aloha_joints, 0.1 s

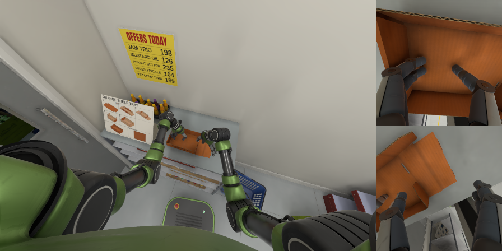R joints -18 3 106 23 -78 144, 491 -44 90, -2 -2 -100, -56 -83 3, 126, tips 0 -75 146, 12 74 147, -12 73 147. L joints 1 18 74 40 -98 84, 568 160 19, 0 0 -100, -14 -99 0, 50, tips 0 34 146, 12 -33 147, -12 -33 147. Torso joints 726. Base. Camera 100 12 862, 57 9 -81, 16 -99 0
[0.017, 0.321, 1.292, 0.693, -1.704, 1.473, 0.40, 0.000, 0.034, 0.146, 0.012, -0.033, 0.147, -0.012, -0.033, 0.147, -0.319, 0.061, 1.850, 0.395, -1.369, 2.516, 1.00, 0.000, -0.075, 0.146, 0.012, 0.074, 0.147, -0.012, 0.073, 0.147, 0.726, 0.000, 0.000, 0.000]

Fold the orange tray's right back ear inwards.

[0.008, 0.319, 1.265, 0.671, -1.678, 1.464, 0.46, 0.000, 0.041, 0.147, 0.012, -0.031, 0.147, -0.012, -0.037, 0.148, -0.212, 0.164, 1.727, 0.447, -1.394, 2.415, 1.00, 0.000, -0.076, 0.145, 0.012, 0.074, 0.147, -0.012, 0.074, 0.147, 0.726, 0.000, 0.000, 0.000]
